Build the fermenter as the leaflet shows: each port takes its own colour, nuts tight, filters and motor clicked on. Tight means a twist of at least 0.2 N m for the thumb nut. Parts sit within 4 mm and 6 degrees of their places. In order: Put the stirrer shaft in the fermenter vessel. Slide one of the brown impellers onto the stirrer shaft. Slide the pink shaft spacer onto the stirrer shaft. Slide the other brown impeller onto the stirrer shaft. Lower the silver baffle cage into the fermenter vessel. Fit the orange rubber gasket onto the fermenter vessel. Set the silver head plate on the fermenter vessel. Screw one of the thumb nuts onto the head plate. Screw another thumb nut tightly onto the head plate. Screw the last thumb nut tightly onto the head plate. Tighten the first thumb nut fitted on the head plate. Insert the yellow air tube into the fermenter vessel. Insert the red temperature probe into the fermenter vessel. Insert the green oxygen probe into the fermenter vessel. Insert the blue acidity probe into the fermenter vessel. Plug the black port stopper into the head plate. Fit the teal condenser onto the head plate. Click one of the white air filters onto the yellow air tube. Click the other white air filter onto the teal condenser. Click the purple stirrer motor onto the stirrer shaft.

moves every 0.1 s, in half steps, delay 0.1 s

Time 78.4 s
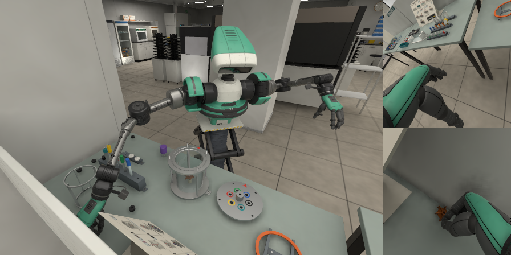C531 R415663338500600500447500415000t514541624i517551625m506545564r490542557l478541552e437592441 L674611451500600500478500597096t515512623i521394624m504394625r487393622l472396602e662592552

R494504499t501473501i498529500m500499509r500499505l500499504
R494504499t500479500i499520499
R494506501r500500502l500500502
R496508501t500495499
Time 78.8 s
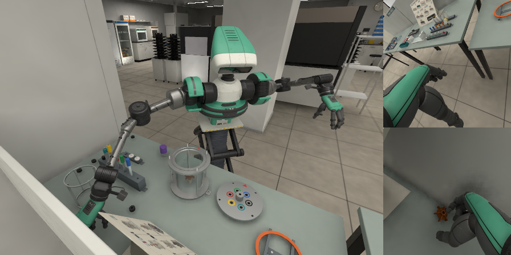C531 R414664338500600500447500415032t515514625i515580626m506543574r490541563l478540557e438592440 L674611451500600500478500597096t515512623i521394624m504394625r487393622l472396602e662592552

R498508500r500500502
R498508500r500500502l500500501
R498508500
R500508500
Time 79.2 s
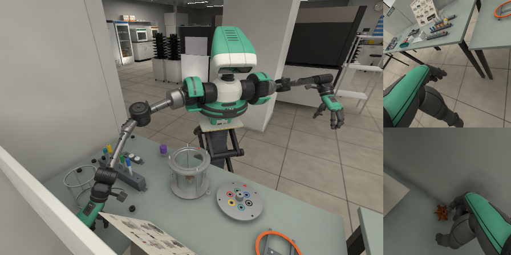C531 R413666338500600500447500415036t515512624i515582625m506543574r490541566l478539559e438593440 L674611451500600500478500597096t515512623i521394624m504394625r487393622l472396602e662592553

hold
hold
R500500500
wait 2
R500506500
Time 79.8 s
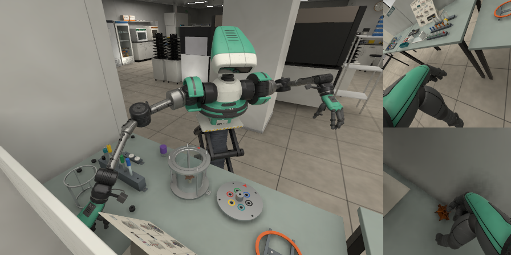C531 R413667338500600500447500415036t515512624i515582625m506543574r490541566l478539559e438593439 L674611451500600500478500597096t515512623i521394624m504394625r487393622l472396602e662592552

R500510500
R500512500
R500512500
R500512500
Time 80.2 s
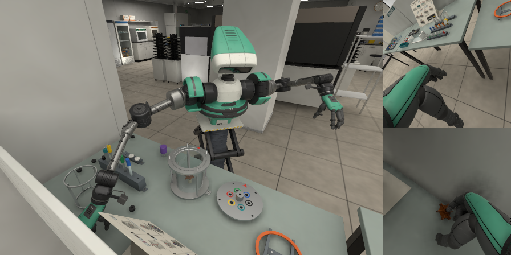C531 R414669338500600500447500415036t515512624i515582625m506543574r490541566l478539559e439594439 L674611451500600500478500597096t515512623i521394624m504394625r487393622l472396602e662592552

R498512500
hold
R500506502
Ri500501500
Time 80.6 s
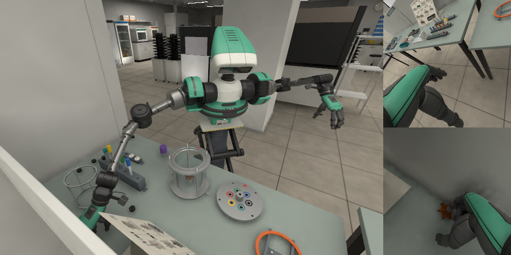C531 R413670338500600499447499415036t515512624i515581625m506543574r490541566l478539559e439595438 L674611451500600500478500597096t515512623i521394624m504394625r487393622l472396602e662592553

hold
Ri500502500
R503506510
R506506519
R505504525
